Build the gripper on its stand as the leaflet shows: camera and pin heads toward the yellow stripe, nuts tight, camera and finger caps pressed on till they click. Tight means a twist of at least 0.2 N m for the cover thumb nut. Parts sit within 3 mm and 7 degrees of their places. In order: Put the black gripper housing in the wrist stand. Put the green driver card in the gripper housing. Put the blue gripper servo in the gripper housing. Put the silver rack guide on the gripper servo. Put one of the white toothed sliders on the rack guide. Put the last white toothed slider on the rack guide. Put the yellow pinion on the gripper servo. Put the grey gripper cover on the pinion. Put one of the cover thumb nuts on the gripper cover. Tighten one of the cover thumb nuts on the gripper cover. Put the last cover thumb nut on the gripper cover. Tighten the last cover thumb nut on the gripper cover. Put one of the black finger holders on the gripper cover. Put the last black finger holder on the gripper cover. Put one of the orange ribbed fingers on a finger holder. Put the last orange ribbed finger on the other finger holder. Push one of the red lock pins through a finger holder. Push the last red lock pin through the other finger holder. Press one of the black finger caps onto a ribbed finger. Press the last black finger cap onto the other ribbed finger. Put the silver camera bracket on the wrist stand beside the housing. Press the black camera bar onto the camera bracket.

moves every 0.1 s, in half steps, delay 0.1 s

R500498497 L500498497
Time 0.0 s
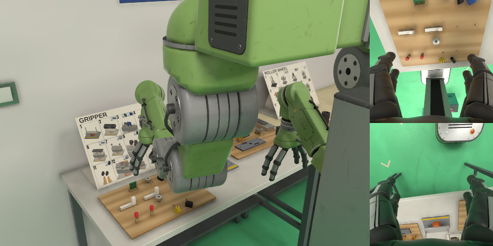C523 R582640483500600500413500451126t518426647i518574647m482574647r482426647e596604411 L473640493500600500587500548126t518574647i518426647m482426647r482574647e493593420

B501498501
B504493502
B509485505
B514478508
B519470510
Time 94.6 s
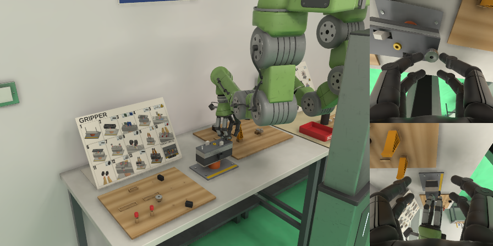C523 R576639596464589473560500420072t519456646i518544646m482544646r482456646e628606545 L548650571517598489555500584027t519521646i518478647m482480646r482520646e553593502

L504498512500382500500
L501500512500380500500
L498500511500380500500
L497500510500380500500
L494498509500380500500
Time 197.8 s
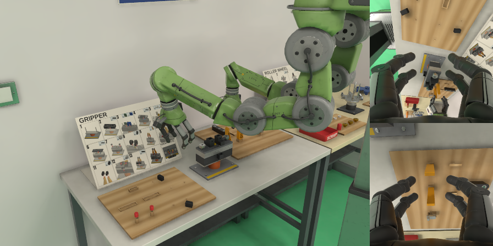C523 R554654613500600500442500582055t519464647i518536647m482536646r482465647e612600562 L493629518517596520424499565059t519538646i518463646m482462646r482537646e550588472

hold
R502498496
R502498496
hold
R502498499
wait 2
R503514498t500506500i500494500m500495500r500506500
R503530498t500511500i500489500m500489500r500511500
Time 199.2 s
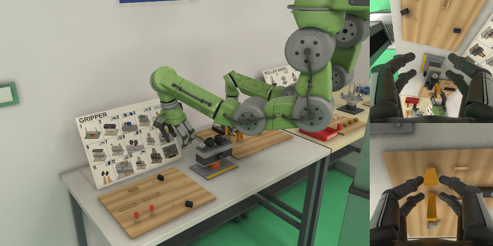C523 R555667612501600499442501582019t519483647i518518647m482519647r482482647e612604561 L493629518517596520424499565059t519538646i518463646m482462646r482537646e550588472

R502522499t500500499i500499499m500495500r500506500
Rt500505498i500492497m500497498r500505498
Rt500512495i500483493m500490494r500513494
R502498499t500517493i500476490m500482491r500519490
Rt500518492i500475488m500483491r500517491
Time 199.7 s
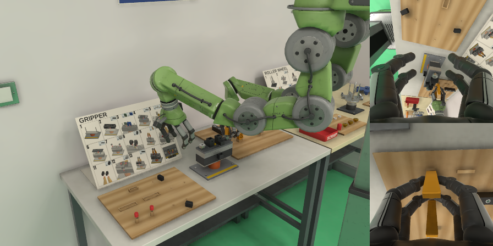C523 R555671612500600500442500582013t519486647i518515647m482507643r482494643e612604561 L493629518517596520424499565059t519538646i518463646m482462646r482537646e550588472

Rm500486493
Rm500487494
hold
hold
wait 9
R502480499
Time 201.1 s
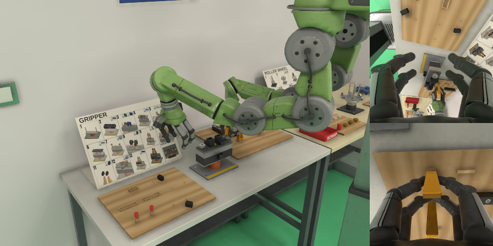C523 R555671612500600500442500582012t519487646i518515647m482506643r482495643e612604561 L493629518517596520424499565059t519538646i518463646m482462646r482537646e550588472

R500458497501496502500
R495446486501480502500
R485444471500458500500
R475440454500430500500
R467436440500410500500
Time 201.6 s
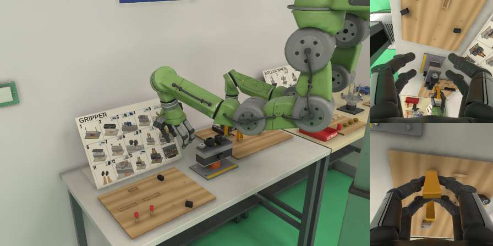C523 R551659607499600500422499562012t519487646i518515647m482506643r482495643e612602558 L493629518517596520424499565059t519538646i518463646m482462646r482537646e550588472

R466440435502400499500
R466444435500396497500
R468448439500394497500
R468448441500394500500
R468452441500396500500
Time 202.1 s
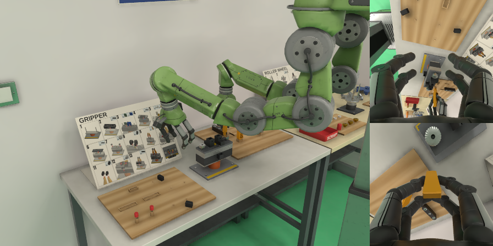C523 R543645591499600501403499476012t519487646i518515647m482506643r482495643e610596553 L493630518517596520424499565059t519538646i518463646m482462646r482537646e550588472

R468452441502396499500
R470454440500396497500
R468454439502396499500
R467456437500396500500
R466458435502396499500
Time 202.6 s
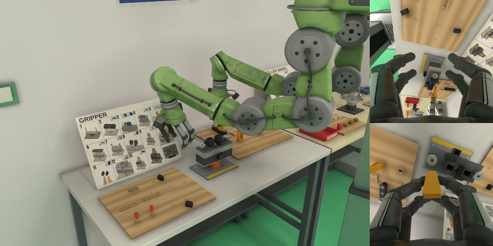C523 R534633576499600502460501408012t519487646i518515647m482506643r482495643e605588548 L493630518517596520424499565059t519538646i518463646m482462646r482537646e550588472

R462462431502396499500
R460472427502398499500
R464492432499406498500
R470512440500420500500
R482530463500442500500
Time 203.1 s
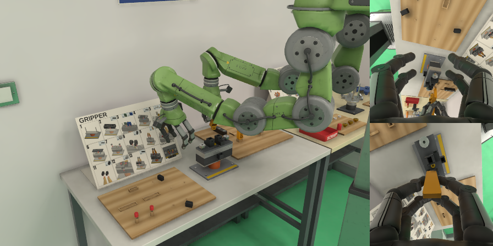C523 R524629559499600502543502410012t519487646i518515647m482506643r482495643e599581543 L493630518517596520424499565059t519538646i518463646m482462646r482537646e550588472

R492536483500462500500
R500524497500480500500
Re506486501
Re504486499
hold
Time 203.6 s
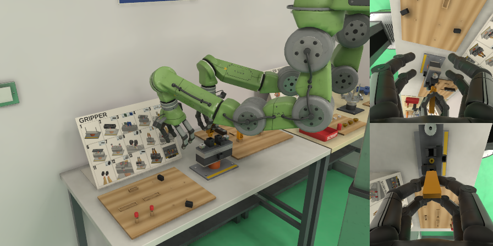C523 R522634557499600502559502419012t519487646i518515647m482506643r482495643e599581542 L493630518517596520424499565059t519538646i518463646m482462646r482537646e550588472

hold
hold
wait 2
R504500502
hold
hold
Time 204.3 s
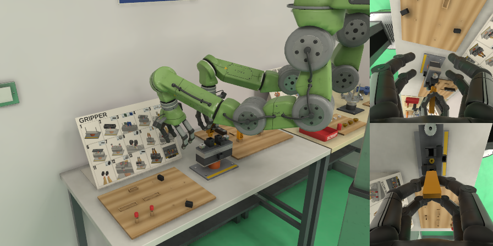C523 R522634557499600502559502419012t519487646i518515647m482506643r482495643e599581542 L493629518517596520424499565059t519538646i518463646m482462646r482537646e550588472

R503498500
hold
R503502500
R503506500
R503510500500498500500
R502510499
R502510499
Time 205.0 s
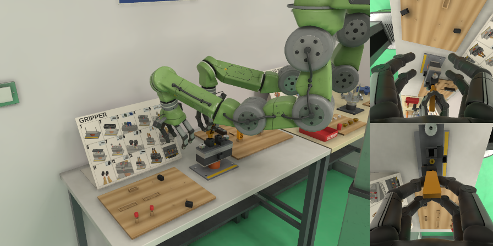C523 R522636557499600502559502420012t519487646i518515647m482506643r482495643e599582542 L493630518517596520424499565059t519538646i518463646m482462646r482537646e550588472

R503510500
R503510500
R503510500
R504510502
R504510502
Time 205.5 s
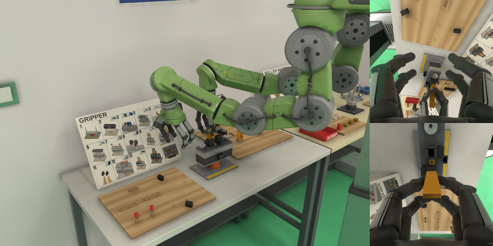C523 R522639557499600502559502420012t519487646i518515647m482506643r482495643e599583542 L493630518517596520424499565059t519538646i518463646m482462646r482537646e550588472

R504510502
R504510502
hold
hold
hold
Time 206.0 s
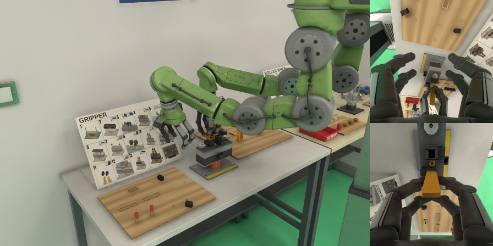C523 R523641557499600502559502420012t519487646i518515646m482506643r482495643e599584542 L493629518517596520424499565059t519538646i518463646m482462646r482537646e550588472

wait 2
Rt500509497i500487496m500493497r500507497
Rt500499500i500499500m500499500r500501500
R503498500i500501500m500501500r500499500
Rt500499500i500501500m500502500r500499500
Rt500499499i500501499r500498499
R503496500t500498500i500502500m500502500r500498500
R503478500t500491499i500508499m500511501r500488501
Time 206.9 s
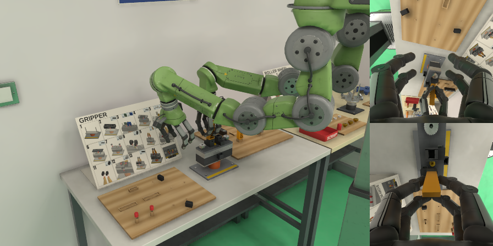C523 R523641558499600502559502420018t519484646i518518647m482508644r482492643e599584542 L493630518517596520424499565059t519538646i518463646m482462646r482537646e550588472

R503454500t500486500i500514500m500518503r500481503
R503430500t500483500i500517500m500523503r500477503
R504418502500502500500i500512500m500518502r500482502
R511424512500512500500
R522440526500528500500m500505500r500494500
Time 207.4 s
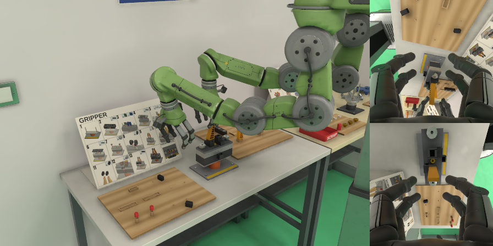C523 R523625558499600502557502418054t519465646i518535647m482533647r482467647e599577543 L493629518517596520424499565059t519538646i518463646m482462646r482537646e550588472

R539452551498556501500t500499500
R553460573498582501500
R564478587497600500500m500501500e532498529 Le498502501
R567498588497606500500
R565516586497608500500
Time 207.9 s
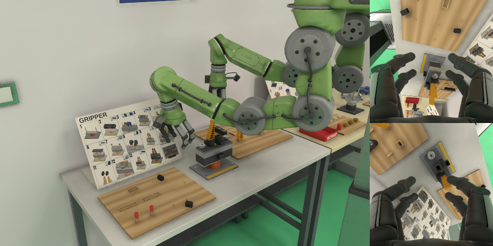C523 R536617576498600501489501401056t519464646i518536647m482535647r482464646e606576548 L493629518517596521424499565059t519538646i518463646m482462646r482537646e550588472

R561530580499606498500
R555540576499608498500
R552546571499606498500
R552550568500606500500
R552550568500608500500
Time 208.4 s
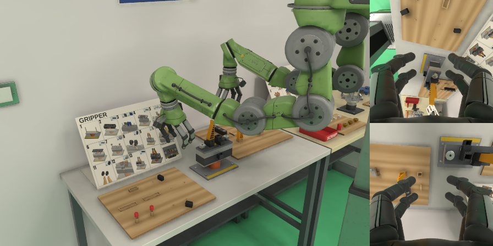C523 R550628595499600500413499451056t519464646i518536647m482535647r482464646e612588554 L493629518517596520424499565059t519538646i518463646m482462646r482537646e550588472

R552554568500608500500
R552554568500606500500
R553558570500606500500e515536523
R553558570500604500500
R552560568500598500500
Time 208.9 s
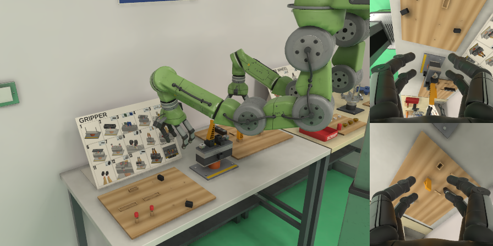C523 R563643613500600499410500543056t519464646i518536647m482535647r482464646e616598561 L493630518517596521424499565059t519538646i518463646m482462646r482537646e550588472

R548556564500588500500
R536550548500564500500
R522538529503540500500
R510520510503518500500
hold
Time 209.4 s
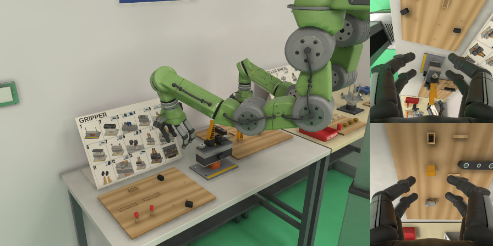C523 R571654624500600499442500581056t519464646i518536647m482535647r482464646e618603565 L493629518517596520424499565059t519538646i518463646m482462646r482537646e550588472

R502498499
R502498499
R502502499t500503500i500497500m500497500r500503500
R500514497t500508500i500492500m500491500r500508500
R500528497t500512500i500488500m500488500r500512500
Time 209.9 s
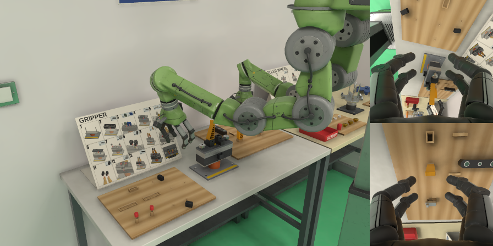C523 R571655624500600500442500581050t519468647i518533647m482533647r482467647e619604564 L493629518517596520424499565059t519538646i518463646m482462646r482537646e550588472

R502544496502500499500t500512500i500488500m500488500r500512500
R502552499t500512500i500488500m500487500r500512500
R500556497t500512500i500488500m500488500r500512500
R500552497t500510500i500488500m500489500r500512500
R502538499t500504499i500493498m500493498r500507498
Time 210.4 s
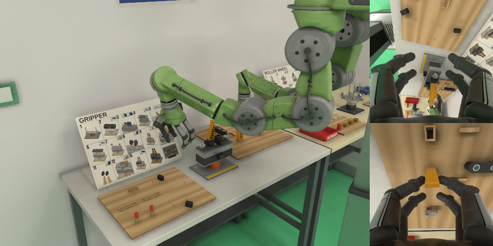C523 R571668624500600500442500581016t519485647i518517647m482514647r482485647e619607564 L493629518517596520424499565059t519538646i518463646m482462646r482537646e550588472

R503524498t500508496i500486494m500488494r500512495
R503512498t500514492i500479489m500482490r500517490
Rt500516492r500515492
Rt500518493i500479491m500487494r500513494
R502500499t500517493
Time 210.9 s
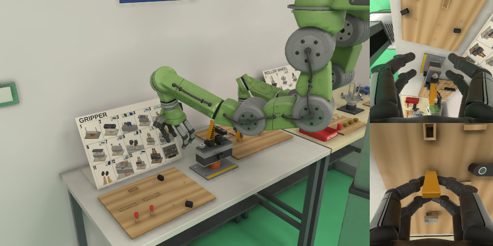C523 R571672624500600500442500581012t519487646i518514645m482505642r482494642e619607563 L493629518517596520424499565059t519538646i518463646m482462646r482537646e550588472

Rt500515494i500479491
hold
hold
hold
hold
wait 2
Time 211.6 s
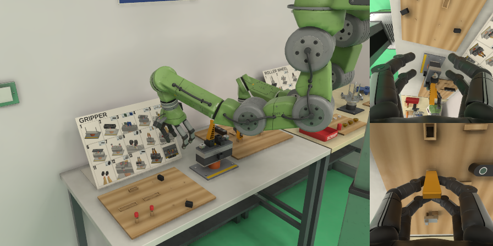C523 R571671624500600500442500581012t519487646i518515646m482505643r482494643e619607563 L493629518517596520424499565059t519538646i518463646m482462646r482537646e550588472

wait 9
R500498497
hold
hold
hold
R502478499
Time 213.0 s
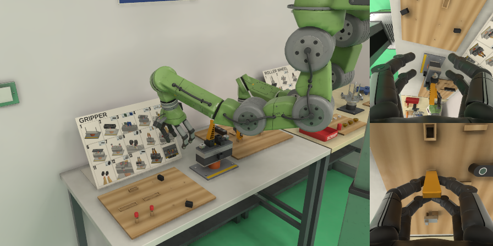C523 R571671624500600500442500581012t519487646i518515646m482505643r482494643e619607563 L493629518517596520424499565059t519538646i518463646m482462646r482537646e550588472

R500458497
R492446483
R479446463
R464440437
R451432416
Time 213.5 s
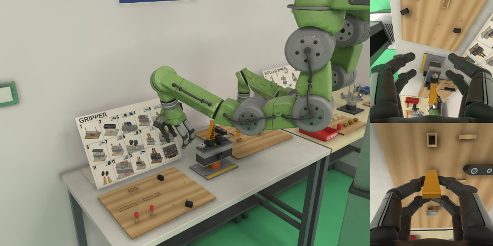C523 R568661619500600501442499581012t519487646i518515646m482505643r482494643e619606560 L493629518517596520424499565059t519538646i518463646m482462646r482537646e550588472

R442428401499500498500
R437428394496498498500
R438428392
R438430392
R438434392496500498500
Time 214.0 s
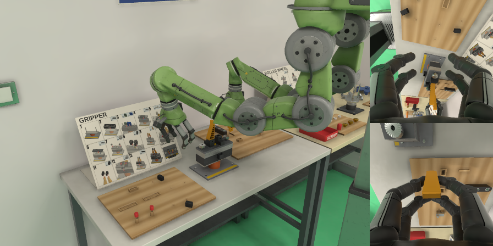C523 R553642594501600500441500581012t519487646i518515646m482505643r482494643e613602552 L493630518517596520424499565059t519538646i518463646m482462646r482537646e550588472

R439440393
R446454406499498498500
R456474423499498498500
R473500448
R487518472
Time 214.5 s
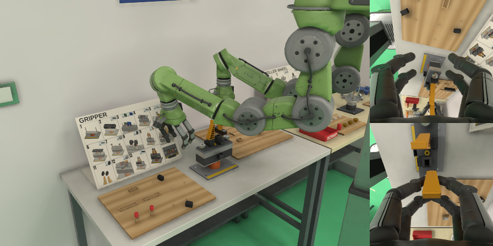C523 R538632570502600499441502580012t519487646i518515646m482505643r482494643e605596547 L493629518517596520424499565059t519538646i518463646m482462646r482537646e550588472

R497518490
hold
hold
R504498499498500501500
hold
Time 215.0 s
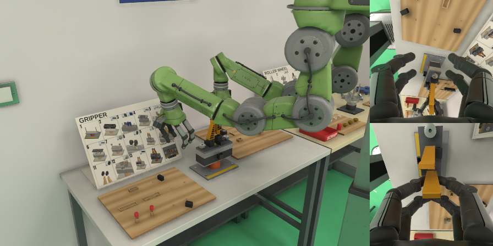C523 R537634568502600499440502580012t519487646i518515646m482505643r482494643e605598547 L493629518517596520424499565059t519538646i518463646m482462646r482537646e550588472

R503498500
R504502502498500501500
R507506502497502502500
R507510502
R506510501
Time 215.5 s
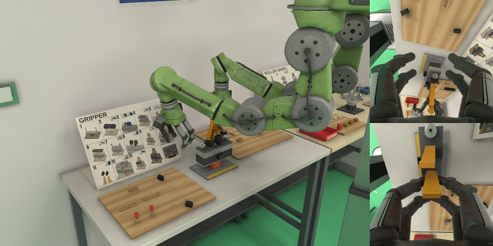C523 R538635568501600497441503581012t519487646i518515646m482505643r482494643e606599547 L493630518517596520424499565059t519538646i518463646m482462646r482537646e550588472

R504510499
R504510499
R503512498e500502500
R503510500e501500502
R504510499e501504502
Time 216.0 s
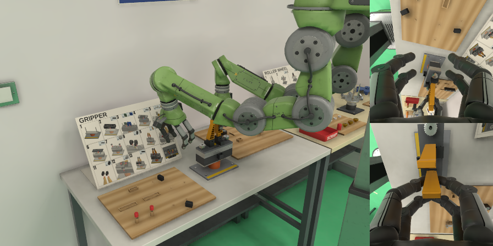C523 R538638568501600497441503581012t519487646i518515646m482505643r482494643e607600547 L493629518517596520424499565059t519538646i518463646m482462646r482537646e550588472

R506510501e503506500
R506510501
R506510501
hold
hold
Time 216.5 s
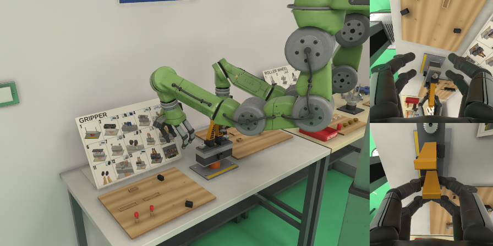C523 R539641569501600497441503581012t519487646i518515646m482505643r482494643e608602546 L493629518517596520424499565059t519538646i518463646m482462646r482537646e550588472

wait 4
R504500499
hold
hold
R503500500i500479491r500512494 L500500497500496500500
Rt500507497i500490496m500494497r500506497 L492510483497480502500t500494500i500506500m500506500r500494500
Rt500499500i500500501m500500501r500500501 L483522468493460508500t500488500i500511500m500512500r500489500
R504498499i500501500m500501500r500499500 L471536449491432512500t500488500i500512500m500512500r500488500
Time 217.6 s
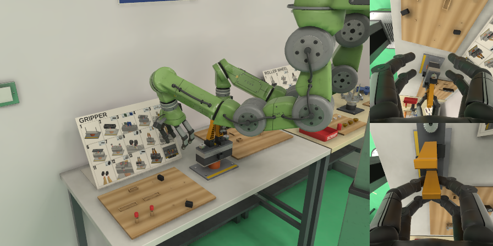C523 R539641569501600497441503581013t519487646i518516646m482505643r482493643e608602546 L492631516514597520419499558053t519534646i518465646m482465646r482535646e551591471

Rt500499500i500501500m500502500r500499500 L463546435491410514500t500496499i500506499m500506499r500494499
Rt500498499i500502499m500502499r500498499 L459550430496396518500t500485495i500523493m500523493r500477493
R502496499t500497500i500503500m500503500r500497500 L459550433502392519500t500498500i500502500m500502500r500498500
R502476499t500491500i500510500m500513502r500488502 L462550433510392520500t500490497i500514496m500514496r500486496
R503452500t500486501i500515501m500520503r500481503 L462550436516394521500t500506502i500491503m500491503r500509503
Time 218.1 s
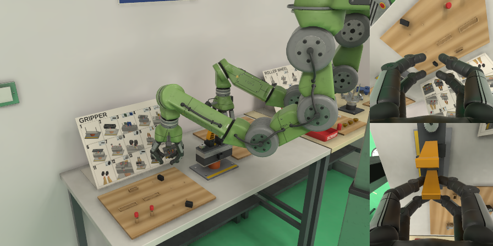C523 R539641569501600497441503581021t519483646i518519646m482509643r482490643e608601546 L481643500485597517403489479021t519520645i518482644m482482644r482517644e561606464

R503430500t500483501i500517501m500524503r500477503 L464552437523394523500t500505502
R504420502500496500500t500486500i500513500m500519501r500481501 L464556439529396525500i500491503m500491503r500509503
R514432509500482503500i500507500m500512501 L465564441535402526500
R527452519498460504500m500506500r500494500 L468568444537412525500
R543474530498430507500t500499500m500503500r500497500 L479560463530434520500
